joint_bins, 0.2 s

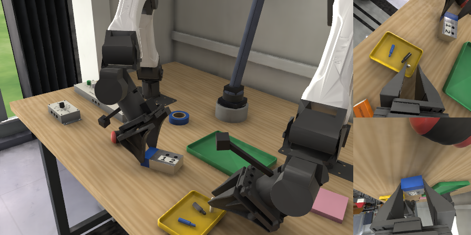R joints 36 23 101 42 58 -65, 350 -20 21, -15 55 -82, -97 -26 0, 50. L joints -8 10 131 31 51 106, 379 204 35, 19 -61 -77, -94 -35 4, 26. Camera 783 451 445, -67 -58 -46, -66 75 2

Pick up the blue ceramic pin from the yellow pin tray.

128 128 128 128 128 128 152 128 119 117 142 128 128 87
